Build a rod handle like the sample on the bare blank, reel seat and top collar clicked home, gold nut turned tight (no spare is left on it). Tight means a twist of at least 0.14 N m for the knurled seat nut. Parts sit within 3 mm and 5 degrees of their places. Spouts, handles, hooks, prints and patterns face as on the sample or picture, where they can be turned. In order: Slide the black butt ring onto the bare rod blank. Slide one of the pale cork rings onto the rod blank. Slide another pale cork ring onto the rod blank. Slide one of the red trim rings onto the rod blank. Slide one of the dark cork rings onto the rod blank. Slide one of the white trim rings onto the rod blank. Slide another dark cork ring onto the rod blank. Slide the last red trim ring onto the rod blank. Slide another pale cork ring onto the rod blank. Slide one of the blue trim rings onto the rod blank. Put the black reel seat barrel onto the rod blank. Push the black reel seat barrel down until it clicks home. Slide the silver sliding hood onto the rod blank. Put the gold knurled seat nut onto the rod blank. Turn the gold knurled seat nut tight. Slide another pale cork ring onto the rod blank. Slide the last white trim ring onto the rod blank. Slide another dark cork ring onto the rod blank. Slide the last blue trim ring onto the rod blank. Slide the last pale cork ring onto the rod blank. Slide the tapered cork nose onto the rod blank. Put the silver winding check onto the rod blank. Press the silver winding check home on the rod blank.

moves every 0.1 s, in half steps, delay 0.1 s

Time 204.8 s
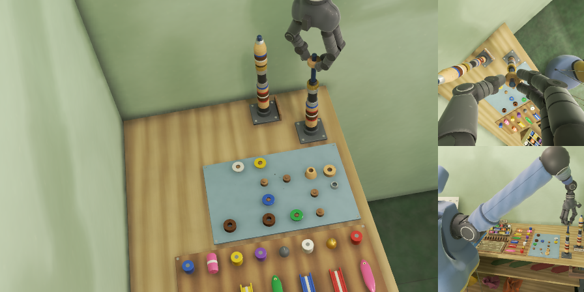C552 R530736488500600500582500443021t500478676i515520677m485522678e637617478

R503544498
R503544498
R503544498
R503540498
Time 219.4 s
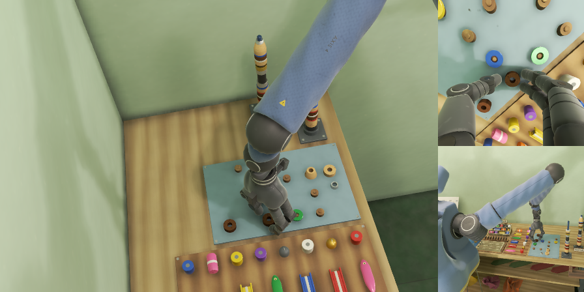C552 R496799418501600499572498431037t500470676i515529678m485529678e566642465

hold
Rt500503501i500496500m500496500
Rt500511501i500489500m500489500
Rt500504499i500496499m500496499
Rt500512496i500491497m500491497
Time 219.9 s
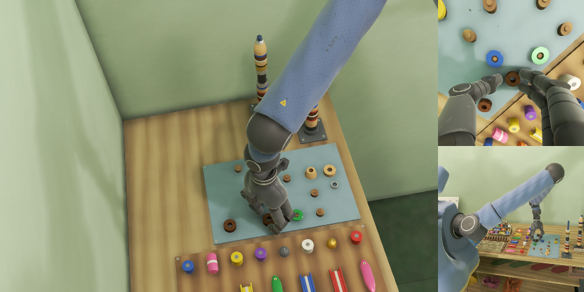C552 R496799418501600499572499431027t500474677i515523678m485523678e566642465

Rt500516494i500488496m500488496
R503500498
Rt500513496
hold
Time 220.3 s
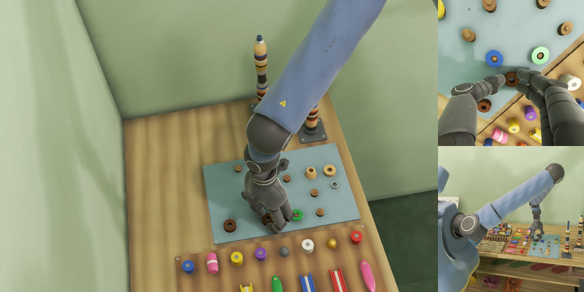C552 R496800418501600499572499431021t500477675i515520677m485521677e566642465

hold
R503498498
R503496498
R503492498
R502490499
R502486499
R502484499
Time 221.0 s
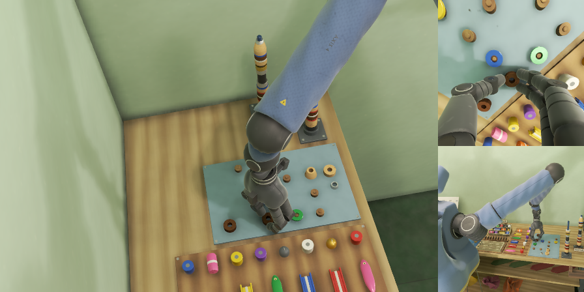C552 R496798418501600499572498431021t500477675i515520677m485521677e566641465

R502478499
R503474500
R507466505
R510460513500498500500
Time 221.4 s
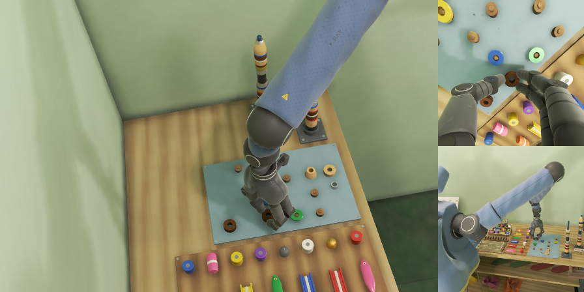C552 R497793419501600499572498431021t500477675i515520677m485521677e569638465

R515450526
R522442541500496500500
R529430553
R533422561502496499500
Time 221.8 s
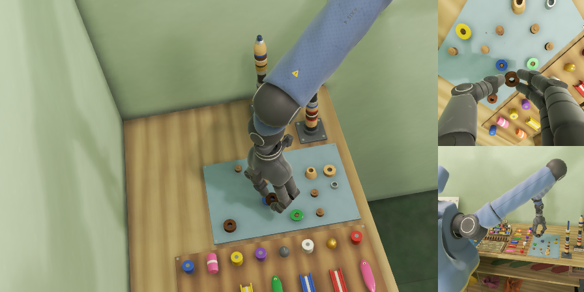C552 R500783426501600498574498432021t500477675i515520677m485521677e577635469

R534418562503496500500
R534418562502496499500
R535418564502494499500
R533420565502494499500
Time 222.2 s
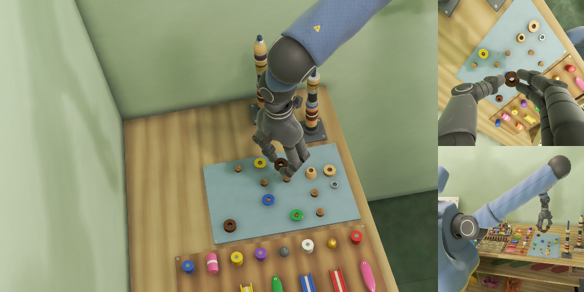C552 R508764441500600498576499435021t500477675i515520677m485521677e600628477

R533418565502496499500t500512497
R535418564503496498500
R534418562503496498500
R532416564502496499500
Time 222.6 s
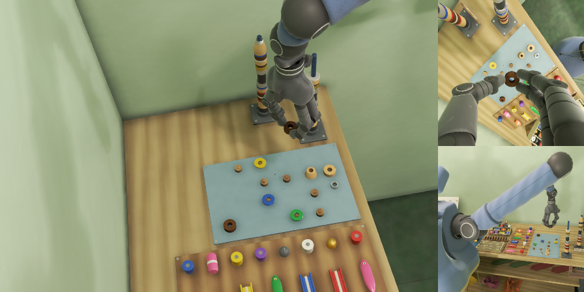C552 R514750454500600499578499437021t500477676i515520677m485521677e613624479

R533416565503496500500
R535418567503496500500
R536420566503494498500
R536426568503494498500
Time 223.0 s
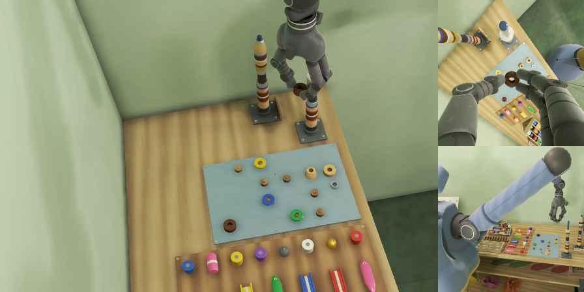C552 R522731470500600499580500441021t500477676i515520677m485521677e630617477

R537444573502496499500
R537466573502496499500
R530486558
R521498537
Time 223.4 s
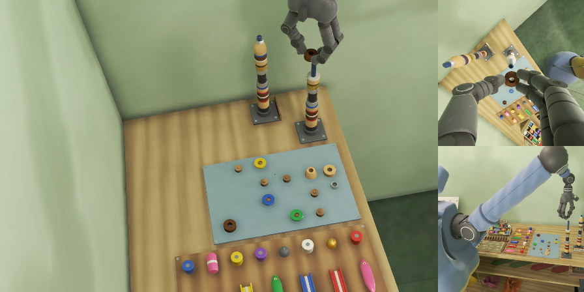C552 R528723484500600499582500443021t500477676i515520677m485521677e637614476

R510500515503498500500
hold
hold
hold
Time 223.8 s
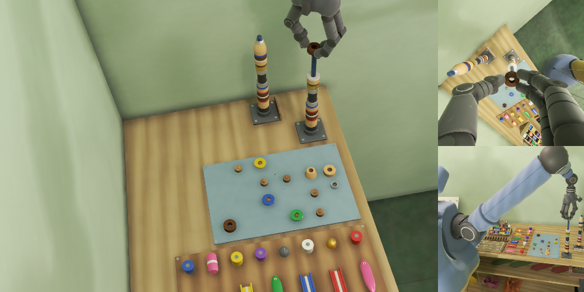C552 R530723487500600500583500444021t500477676i515520677m485521677e639614476

hold
R503508498
R505518496
R503520498
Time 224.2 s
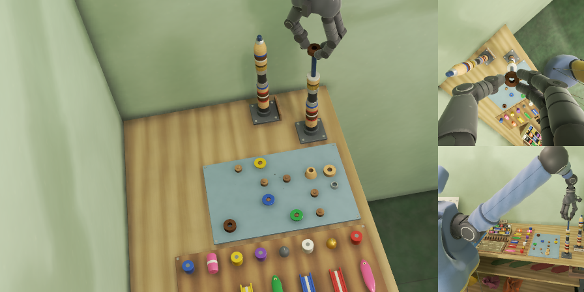C552 R530726487500600500583500444021t500477676i515520677m485521677e639615477

R503520498
R503528498
R503538498
R502544499
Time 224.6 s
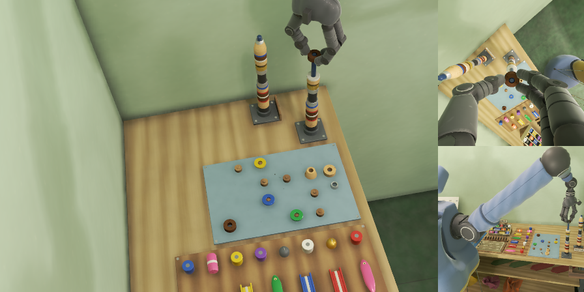C552 R530730487500600500583500444021t500477676i515520677m485521677e638617478

R502546499
R503546498
R503544498
R503540498
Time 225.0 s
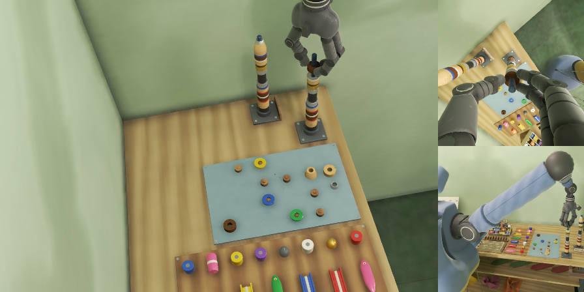C552 R530740487500600500583500444021t500477676i515520677m485521677e637622482

R503532498t500509497i500493498m500491497
R502520499t500503499i500497499m500497499
Rt500499500i500501500m500501500
Rt500498500i500502500m500502500
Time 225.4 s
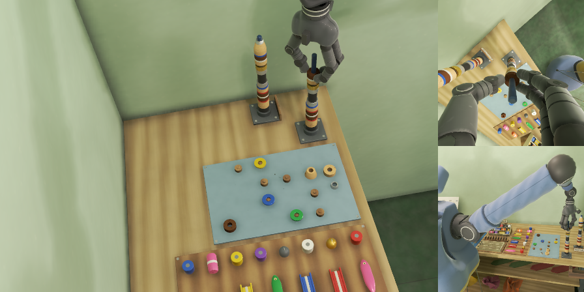C552 R530744487500600500583500443022t500477676i515520677m485521677e636625484

Rt500497500i500503500m500503500
Rt500496500i500504500m500504500
Rt500494500i500507500m500506500
Ri500506501m500506501
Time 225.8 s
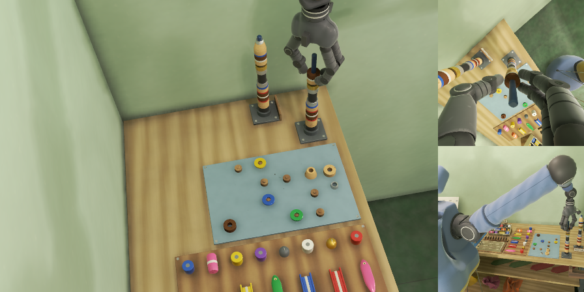C552 R530746488500600500583500444031t500472677i515525677m485526677e636626484

Rm500503501
R503496498
hold
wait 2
R501476494
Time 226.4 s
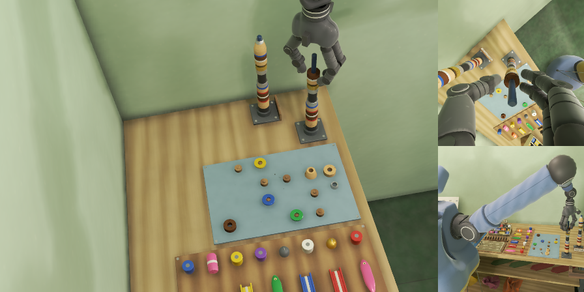C552 R530745488500600500583500444038t500469677i515529678m485529678e636626484

R494460487
R475468459
R457496432
R449528418
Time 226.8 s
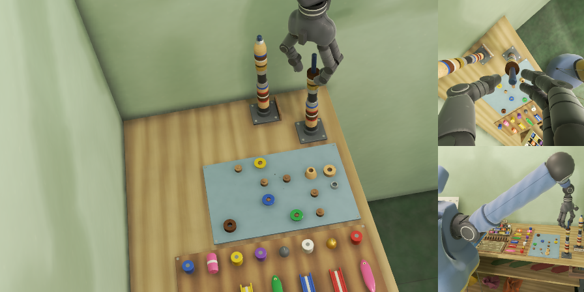C552 R526740482500600500583500444038t500469677i515529678m485529678e634623482

R451548419
R457562422
R461568424498502501500
R459570425
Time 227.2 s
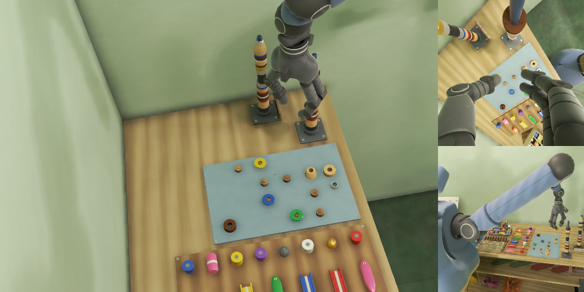C552 R516752465501600501583500444038t500469677i515529678m485529678e619625481

R459570425498500501500
R462570426
R460570427498500501500
R460570427
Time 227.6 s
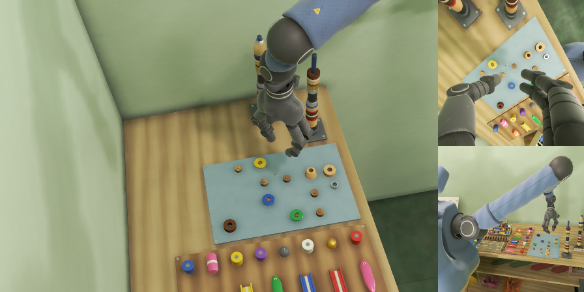C552 R507768449502600501582499443038t500469677i515529678m485529678e601629478

R459570428
R465570436
R473568450
R484556470497500502500
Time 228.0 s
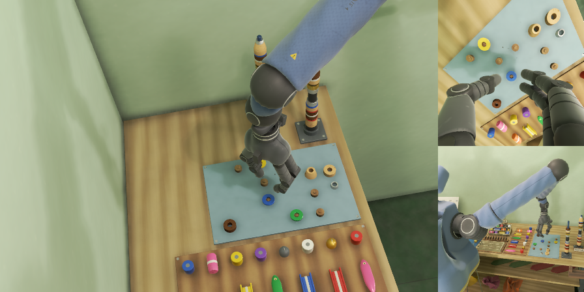C552 R498786433502600500582499443038t500469677i515529678m485529678e579636471

R494538487
R500516497
R502502499
hold
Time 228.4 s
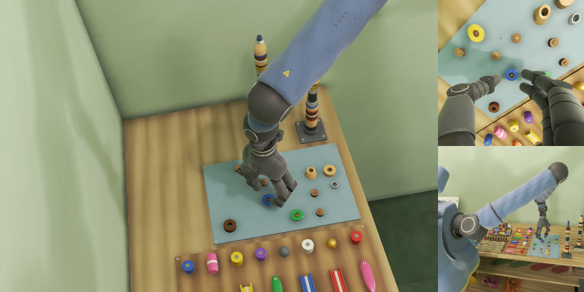C552 R497791432501600499582498443038t500469677i515529678m485529678e576639471

hold
hold
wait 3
R503508498
R503520498
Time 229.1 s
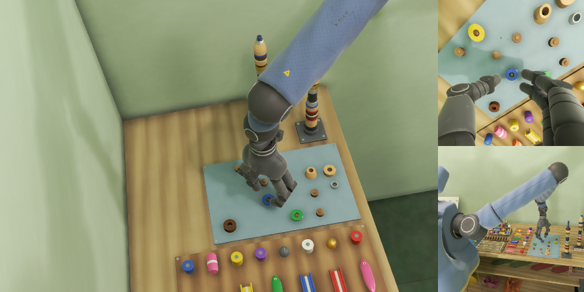C552 R497791432501600499582499443038t500469677i515529678m485529678e576640471

R502528499
R502528499
R502522499
R502514499
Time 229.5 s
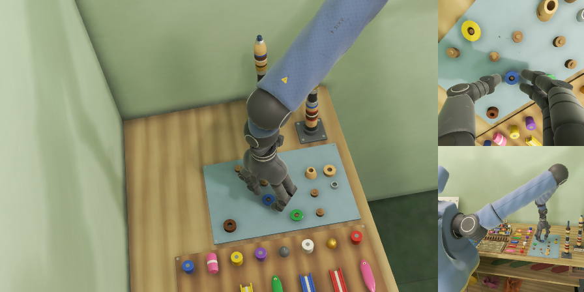C552 R497797432501600499582498443038t500469677i515529678m485529678e573642471

R502506499
hold
hold
Rt500504500i500496500m500495500
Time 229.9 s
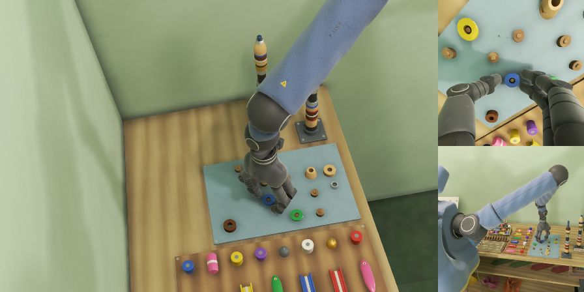C552 R497799432501600499582499443037t500469676i515529678m485529678e573643471

Rt500511500i500490500m500489500
Rt500504499i500496499m500496499
Rt500509498i500492498m500492498
Rt500512496i500490497m500490497
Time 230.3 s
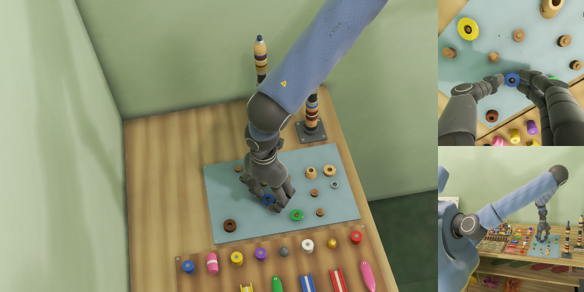C552 R497799432501600499582499443025t500475676i515523678m485523678e573643471

hold
hold
hold
R504476499
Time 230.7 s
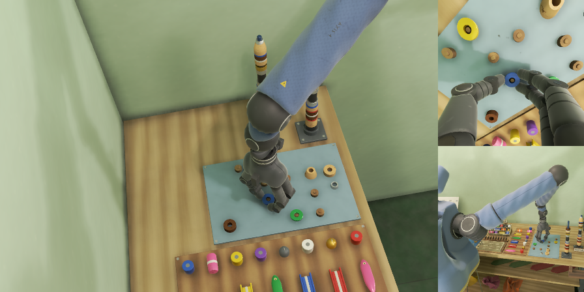C552 R497800432501600499582499443021t500477676i515521678m485520678e573643471

R505452503
R514428517
R524414534
R533408548
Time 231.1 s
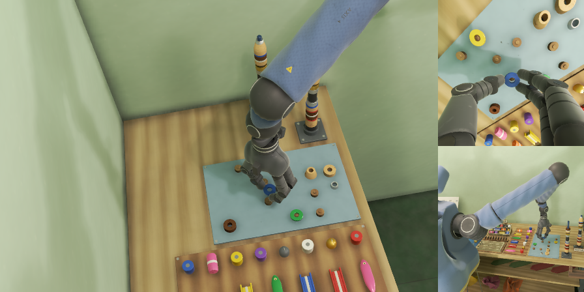C552 R499786436500600499582499443021t500477676i515521678m485520678e583637474

R535408554
R537408557
R537408557
R537408557
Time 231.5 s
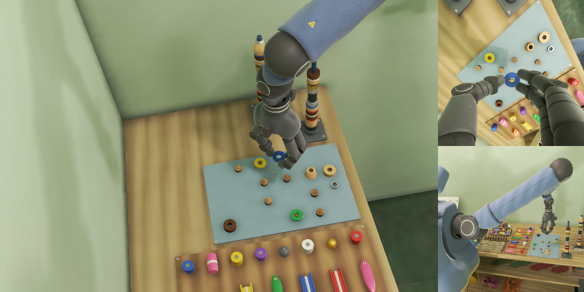C552 R507767448500600498582499443021t500477676i515521678m485520678e601630479

R534408557
R536408558
R537408557
R537406557
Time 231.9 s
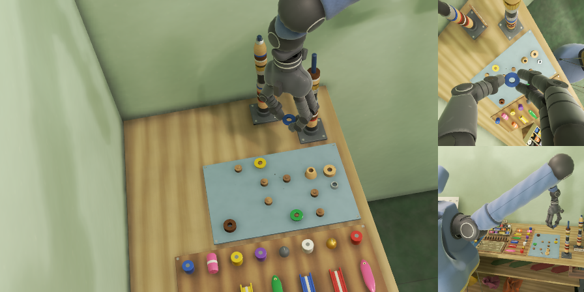C552 R513750460500600498582499443021t500477676i515521678m485520678e614626480

R537406557
R537408560504500499500
R539414563
R543434568
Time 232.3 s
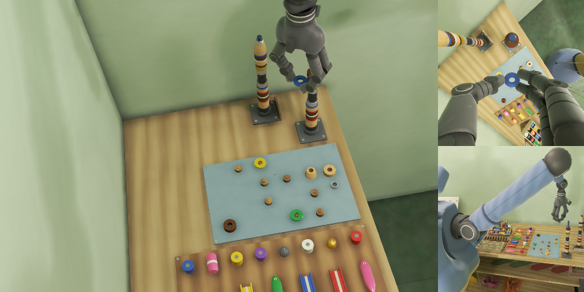C552 R521731473500600500582500443021t500477676i515521678m485520678e628619478

R546456571
R537480557
R526496536
R512500516
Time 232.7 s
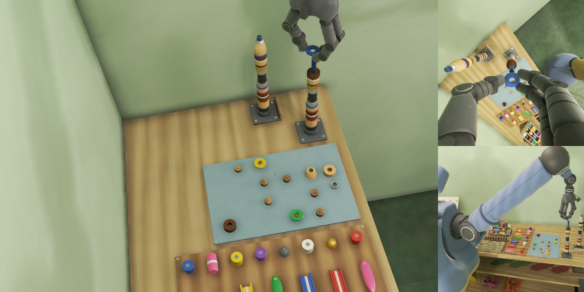C552 R529724486500600499582500443021t500477676i515521678m485520678e638616477

R505498503
hold
hold
R502508496
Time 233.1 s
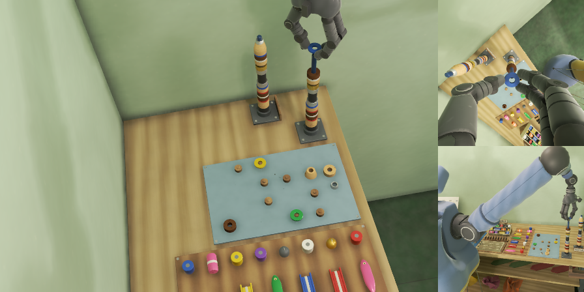C552 R530724487500600500582500443021t500477676i515521678m485520678e639616477

R500522497
R502524499
R502520499
R502520496
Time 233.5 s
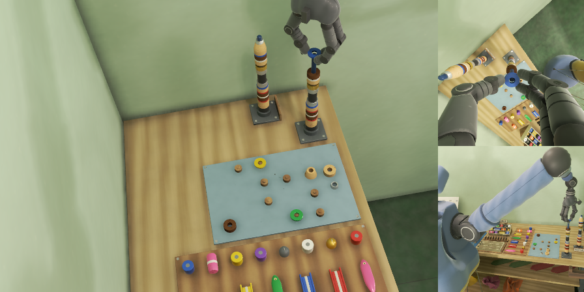C552 R530729487501600500582500443021t500477676i515521678m485520678e638618479

R502528496
R503542498
R503554498m500491497
R502546499
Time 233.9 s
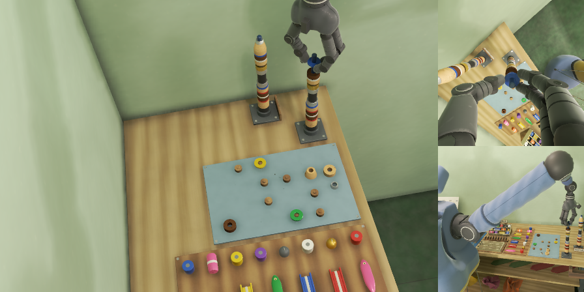C552 R530737487501600500582500443021t500477676i515521678m485520678e637621481

R502530499t500508497i500494498m500493497
R503512498t500503499i500498499m500498499
Rt500499500i500501500m500501500
Rt500498500i500502500m500502500
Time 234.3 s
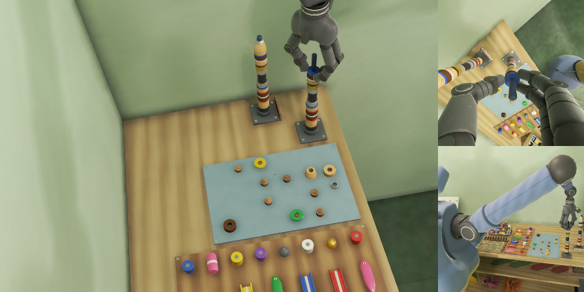C552 R530743487501600500582500443022t500476676i515522678m485521677e636625484

Rt500497500i500503500m500504500
Rt500496500i500504500m500505500
Rt500494500i500506500m500508500
Rt500496500m500505500
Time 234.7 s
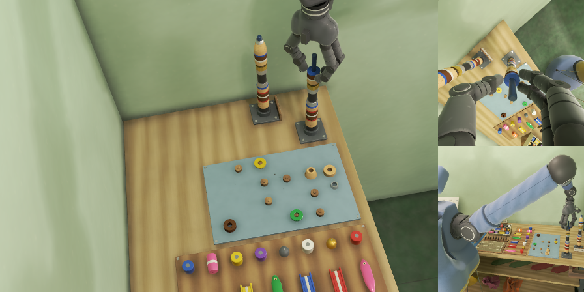C552 R530744487500600500582500443032t500472676i515526678m485526678e636626484

hold
hold
hold
Rt500500501
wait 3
R500476497
R499456493
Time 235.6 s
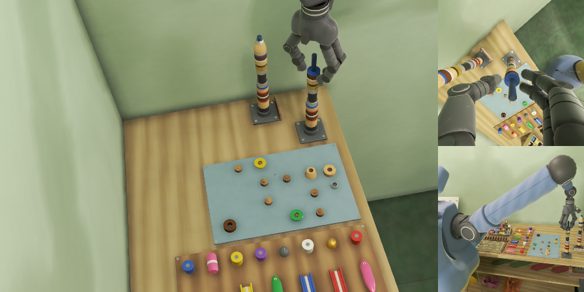C552 R530743487501600500582500443037t500469677i515530678m485529678e636625484

R485450468
R471462447500498500500
R474492444500488500500
R487518454500474500500
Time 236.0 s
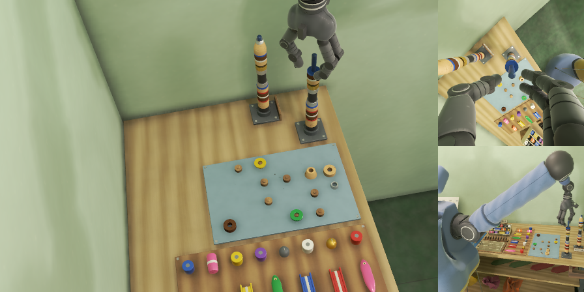C552 R527735481500600500583500444037t500469677i515530678m485529678e633621481

R502532463498466501500
R508536468498464501500
R513540472500462500500
R513542472500460500500
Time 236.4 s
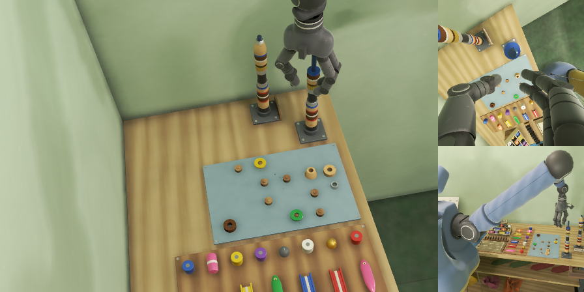C552 R525742473501600500593500464037t500469677i515530678m485529678e631621481

R516542472500462500500
R516542475498462501500
R517542476498462501500
R514540476500462500500
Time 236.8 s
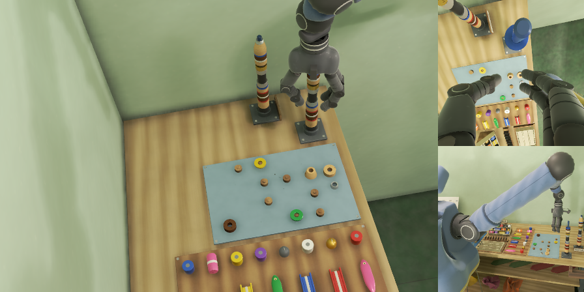C552 R529753467500600500600500496037t500469677i515530678m485529678e629624483

R514540476500464500500
R515542473500462500500
R516540475500462500500
R516540475500462500500
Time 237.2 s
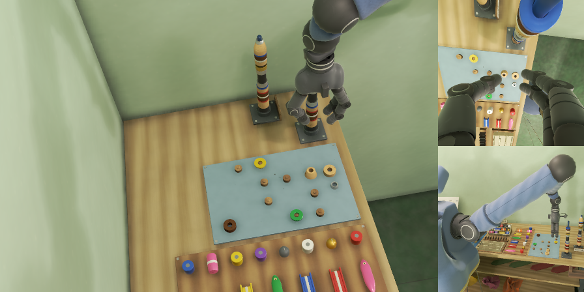C552 R531763462501600501597499525037t500469677i515530678m485529678e626626484

R516542475500464500500
R516542475500462500500
R514542476500462500500
R516542475499462498500
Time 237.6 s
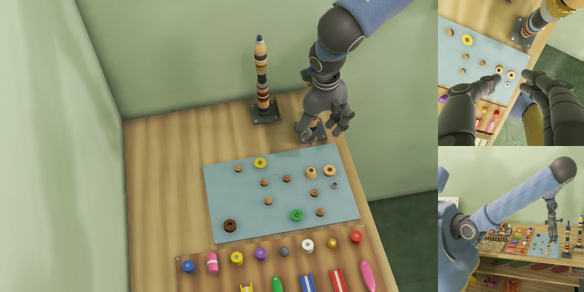C552 R534772457501600501586499551037t500469677i515530678m485529678e622629485

R516544475500462500500
R514546476500464500500
R512546480498468501500e478522507
R510544484498474501500e478522507
